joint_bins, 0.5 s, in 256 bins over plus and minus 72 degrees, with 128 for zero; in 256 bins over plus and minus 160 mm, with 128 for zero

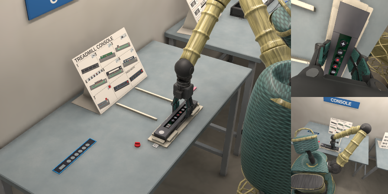R joints 143 34 30 137 -70 -46 -6, 497 -167 44, -2 1 -100, -98 21 2, 58. Torso joints 568. Base. Camera 135 1309 1171, 29 -77 -57, -94 -35 0

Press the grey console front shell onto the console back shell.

131 129 129 128 132 126 125 111 128 128 128 128
